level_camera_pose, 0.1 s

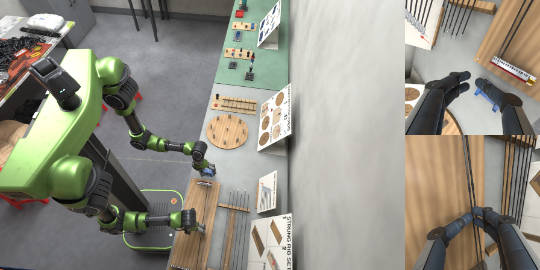R -53 1324 260, 49 87 -6, 86 -50 -14, 0, tips 0 -8 145, 12 8 147, -12 8 147. L 10 1281 576, 54 84 -10, -84 52 -18, 8, tips 0 13 145, 12 -12 146, -12 -12 146. Base. Camera 2178, -3 83 55, 100 3 0
R487831315549587494586450486000t500500500i500500500m500500500 L502820394554584490416552482008t500500500i500500500m500500500 B500500500

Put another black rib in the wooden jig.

R487832315549587494586450486000t500505498i500496498m500495498 L502820394554584490416552482009t500501501
